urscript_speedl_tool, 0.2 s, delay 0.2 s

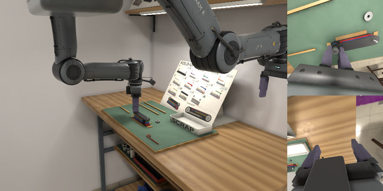R 465 228 780, 0 100 0, 51 0 -86, 94. L -40 386 1111, 0 100 0, 10 0 -99, 21. Base. Camera 452, 0 28 96, 100 0 0

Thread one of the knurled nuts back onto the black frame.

speedl(in_tool([0.000, 0.000, 0.000, 0.00, 0.00, 0.00]), a=5) # right
rq_move(0) # right
speedl(in_tool([0.000, 0.000, 0.000, 0.00, 0.00, 2.05]), a=5) # left
rq_move(210) # left
set_base([0.000, 0.000, 0.00])
